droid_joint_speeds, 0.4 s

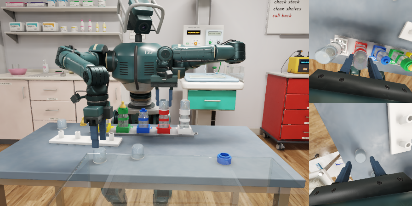R joints 96 7 -108 52 -75 80 -42, 591 -63 73, 1 0 -100, -100 9 -1, 55. L joints 103 46 -94 131 -80 88 -97, 324 143 139, 0 0 -100, -2 -100 0, 42. Torso joints 349. Base. Camera 1267 150 354, -97 -5 -22, -5 100 1

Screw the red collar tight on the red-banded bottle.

[0.00, 0.00, 0.00, 0.01, 0.00, 0.00, 0.00, 0.50, 0.07, -0.01, 0.08, -0.03, 0.12, 0.07, -0.01, 0.71, 0.001, 0.000, 0.000, 0.000]
